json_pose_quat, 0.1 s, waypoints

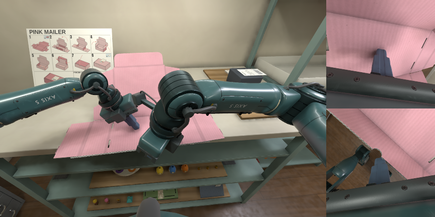R 325 5 918, 14 27 -95, 84 -55 -3, 0. L 473 63 876, 5 -42 -91, 1 -91 42, 0. Base. Camera 112 -7 1238, 78 -7 -62, -8 -100 0
{"right": {"position": [0.325, 0.005, 0.918], "rotation": [0.086, -0.871, -0.468, -0.124], "gripper": 0.000}, "left": {"position": [0.473, 0.063, 0.876], "rotation": [0.215, 0.976, 0.011, 0.024], "gripper": 0.000}, "base": [0.000, 0.000, 0.000]}

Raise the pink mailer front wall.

{"right": {"position": [0.371, 0.006, 0.921], "rotation": [0.134, -0.936, -0.320, -0.062]}, "left": {"position": [0.471, 0.062, 0.865], "rotation": [0.213, 0.977, 0.005, 0.013]}, "base": [0.000, 0.001, 0.000]}
